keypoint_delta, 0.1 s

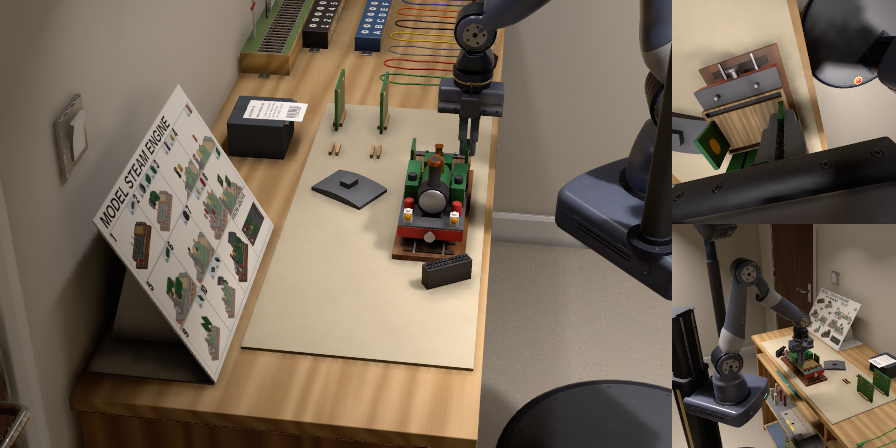R 231 951 1741, -1 100 -4, 99 0 -16, 5. Base. Camera 1904, 0 54 84, 100 0 0

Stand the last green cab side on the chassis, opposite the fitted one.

R498503495506501506497501507 B500500500
